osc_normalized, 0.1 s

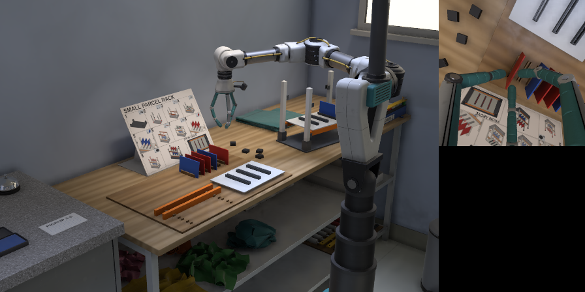R 678 -94 179, -1 0 -100, 7 100 0, 24, tips 0 -19 199, 16 9 199, -16 9 200. Base. Camera -752 1661 945, 60 -72 -36, -77 -64 0

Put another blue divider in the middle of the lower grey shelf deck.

[0.031, 0.119, -0.079, -0.002, -0.005, 0.009, 0.72, 0.000, 0.000, 0.000, 0.000, 0.000, 0.000, 0.000, 0.000, 0.000, 0.000, 0.000, 0.000]
